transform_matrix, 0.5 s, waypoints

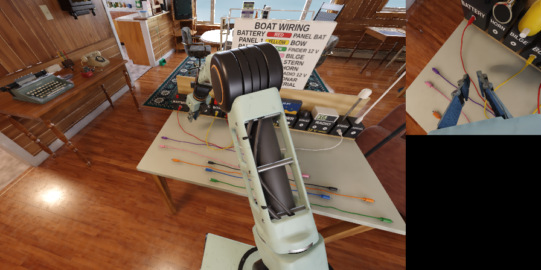R 600 361 121, 24 29 -93, 79 -61 1, 22. Base. Camera -2 154 636, 68 17 -72, 24 -97 0
matrix: 0.563 0.790 0.242 0.600 0.735 -0.612 0.290 0.361 0.378 0.015 -0.926 0.121; gripper: 0.022
base: 0.000 0.000 0.000

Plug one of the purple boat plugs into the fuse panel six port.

matrix: 0.047 0.999 0.027 0.517 0.926 -0.054 0.375 0.484 0.376 0.008 -0.927 0.070
